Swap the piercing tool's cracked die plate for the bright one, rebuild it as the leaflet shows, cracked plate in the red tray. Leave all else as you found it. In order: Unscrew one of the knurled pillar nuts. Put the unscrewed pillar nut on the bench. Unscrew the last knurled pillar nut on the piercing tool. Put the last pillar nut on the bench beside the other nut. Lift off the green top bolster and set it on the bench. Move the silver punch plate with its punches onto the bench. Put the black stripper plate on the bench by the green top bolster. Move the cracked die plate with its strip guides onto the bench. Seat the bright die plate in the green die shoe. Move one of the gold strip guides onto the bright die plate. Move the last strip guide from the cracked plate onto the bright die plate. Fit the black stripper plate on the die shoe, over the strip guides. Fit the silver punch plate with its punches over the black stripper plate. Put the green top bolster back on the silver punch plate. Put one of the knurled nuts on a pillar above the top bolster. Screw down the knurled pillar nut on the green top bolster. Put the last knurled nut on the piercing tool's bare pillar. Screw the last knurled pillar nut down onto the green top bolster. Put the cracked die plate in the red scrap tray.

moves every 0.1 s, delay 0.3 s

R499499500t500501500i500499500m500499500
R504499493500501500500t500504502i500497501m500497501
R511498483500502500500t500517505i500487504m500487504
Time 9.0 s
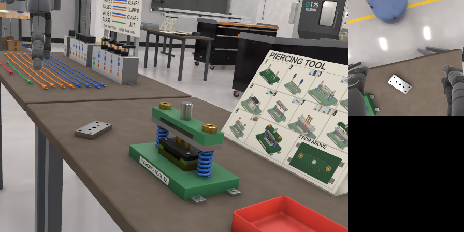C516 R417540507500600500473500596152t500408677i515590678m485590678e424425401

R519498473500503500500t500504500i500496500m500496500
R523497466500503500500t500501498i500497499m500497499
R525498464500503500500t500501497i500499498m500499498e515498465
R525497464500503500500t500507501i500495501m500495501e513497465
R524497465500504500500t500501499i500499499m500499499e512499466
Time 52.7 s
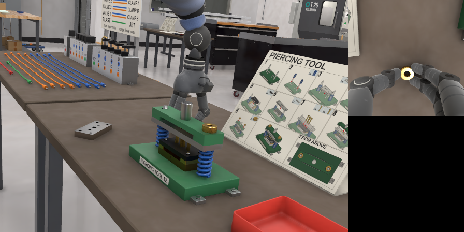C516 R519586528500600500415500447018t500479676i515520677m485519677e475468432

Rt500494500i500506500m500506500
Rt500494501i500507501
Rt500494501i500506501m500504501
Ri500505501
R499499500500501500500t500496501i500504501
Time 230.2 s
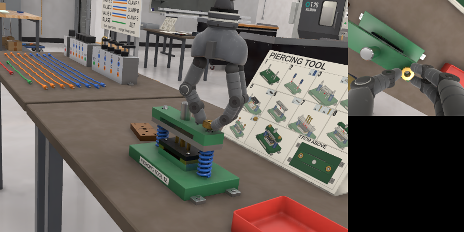C516 R525552440500600500588500452017t500480676i515519677m485521678e462430355

R500499501500551500500
R500499501500553500500
R500499501500552500500
R500499501500551500500e506514499
R500499500500551500500
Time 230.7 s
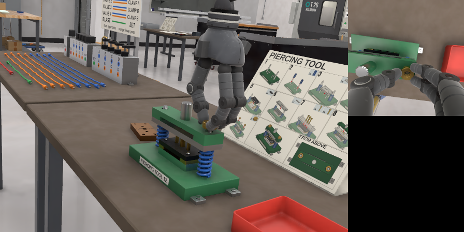C516 R525552440500600500552500414017t500480676i515518677m485521677e464436353

R499499500500551500500
R499499500500551501500e505513498
R499499500500550501500
R499499500500550500500
R499499500500550500500i500497500m500493498e504512498
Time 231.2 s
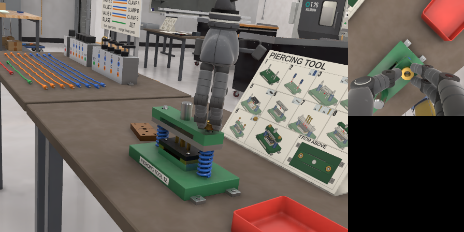C516 R526552440501600500463500407017t500480676i515518677m485521677e466443350

R499499500500551500500
R499499500500550500500
R499499500500550500500e503510498
R499499500500550500500
R498499501500550500500
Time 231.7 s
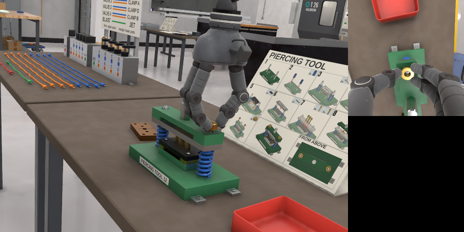C516 R526552439500600500404500472017t500480676i515519677m485521678e468448349

R498499501500550500500e503511498
R498499501501549500500e501503499
R498499501501547500500
R498499501500546500500e500500500
R499499501500546500500e499494503
